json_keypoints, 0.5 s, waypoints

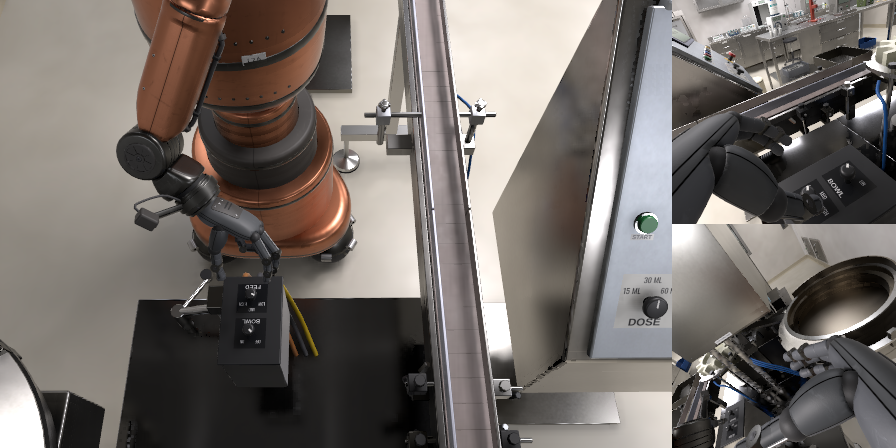R 430 -278 1288, 38 90 -24, 86 -43 -28, 81, tips 13 -10 103, 18 89 104, 3 90 105, -11 90 102. L 621 67 1060, 59 4 -81, -4 -100 -8, 54, tips 13 -6 105, 20 -73 105, 5 -73 105, -9 -34 55. Camera 934 195 1842, -45 1 -89, 1 100 0
{"right": {"points": [385.0, -386.0, 1316.2, 386.9, -256.7, 1301.9, 473.1, -300.2, 1273.8], "thumb": [12.5, -10.3, 103.3], "index": [17.8, 89.0, 104.3], "middle": [3.3, 89.6, 105.3], "ring": [-10.6, 89.9, 102.2]}, "left": {"points": [549.6, 62.7, 1157.2, 618.9, 30.4, 1057.6, 622.1, 104.1, 1063.4], "thumb": [12.8, -6.1, 104.5], "index": [19.7, -72.7, 105.4], "middle": [5.2, -72.8, 105.3], "ring": [-8.7, -33.8, 55.1]}}

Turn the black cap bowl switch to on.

{"right": {"points": [384.9, -385.9, 1316.5, 386.8, -256.6, 1302.2, 473.0, -300.1, 1274.2]}, "left": {"points": [568.1, 63.3, 1145.5, 637.7, 36.0, 1046.4, 640.5, 99.4, 1051.3], "thumb": [12.8, -11.1, 104.5], "index": [19.8, -67.7, 105.4], "middle": [5.2, -67.8, 105.3], "ring": [-8.6, -33.8, 55.0]}}
